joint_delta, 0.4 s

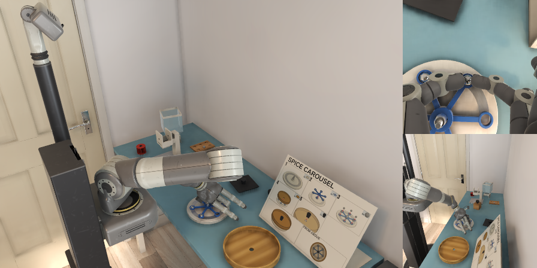R joints 52 72 57 144 54 -78 37, 516 38 37, 61 -3 -79, 9 -99 10, 8, tips 0 -20 158, 30 103 172, 0 12 161, -30 103 172. Torso joints 847. Camera -187 -1024 1073, 44 76 -47, 85 -52 -5

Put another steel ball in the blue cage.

R496505494498497497503498i500501500m500500500r500501500
